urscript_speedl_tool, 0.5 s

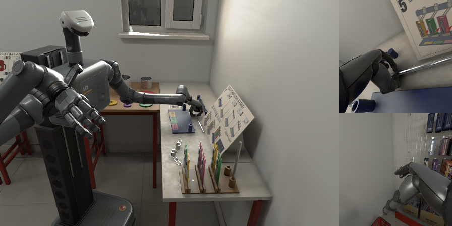R -182 330 560, 75 65 -11, 20 -39 -90, 96, tips 17 -13 122, 29 106 123, 6 107 125, -18 107 121. L 207 770 1423, 5 100 3, -90 5 -44, 0, tips 17 -34 107, 25 -56 109, 6 -45 64, -14 -42 56. Base. Camera 772, 1 47 88, 100 -3 0

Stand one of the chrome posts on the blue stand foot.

speedl(in_tool([0.000, 0.000, 0.000, 0.00, 0.00, 0.00]), a=5) # right
rq_move(0) # right
set_thumb([0.000, 0.000, 0.000]) # right
set_index([0.000, 0.000, 0.000]) # right
set_middle([0.000, 0.000, 0.000]) # right
set_ring([0.000, 0.000, 0.000]) # right
speedl(in_tool([-0.078, -0.030, 0.002, 0.00, 0.00, 0.02]), a=5) # left
rq_move(255) # left
set_thumb([0.000, 0.000, 0.000]) # left
set_index([0.000, 0.000, 0.000]) # left
set_middle([0.000, 0.000, 0.000]) # left
set_ring([0.000, 0.000, 0.000]) # left
set_base([0.000, 0.000, 0.000])
